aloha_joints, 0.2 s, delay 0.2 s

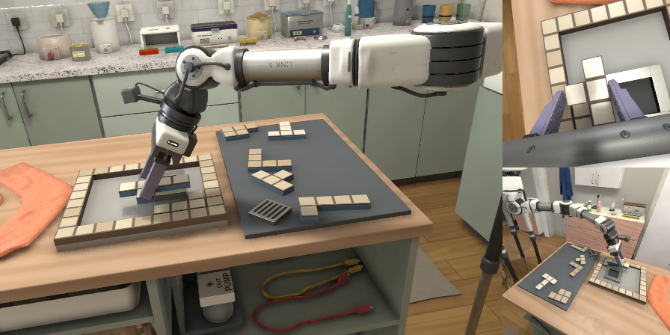R joints -27 92 95 56 102 60 -34, 1025 -7 74, 52 0 -86, 1 -100 1, 61. Torso joints 634. Base. Camera 947 675 426, -14 -88 -45, -98 18 -5
[-0.473, 1.601, 1.658, 0.970, 1.782, 1.045, -0.595, 0.55, 0.634, 0.000, 0.000, 0.000]

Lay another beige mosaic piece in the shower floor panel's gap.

[-0.443, 1.576, 1.663, 0.904, 1.784, 1.020, -0.559, 0.47, 0.634, 0.000, 0.000, 0.000]
